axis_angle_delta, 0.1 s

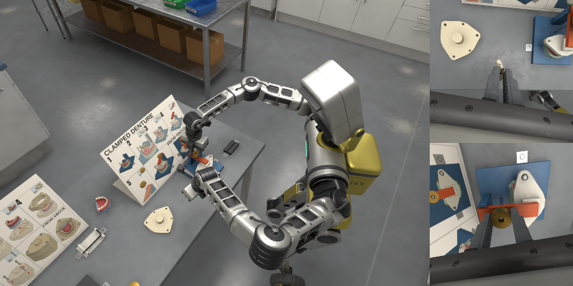R 548 -63 109, 0 0 -100, -95 30 0, 31. L 508 163 174, 35 -24 -91, -57 -82 0, 8. Base. Camera 326 665 1087, 12 -63 -77, -98 -17 -1

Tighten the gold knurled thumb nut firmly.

right position: 0.0 0.0 0.0; rotation: 0.00 0.00 1.00 2.0; gripper: 4.1
left position: 0.0 0.0 0.0; rotation: -0.61 -0.46 -0.64 0.2; gripper: 0.0
base: 0.0 0.0 0.0
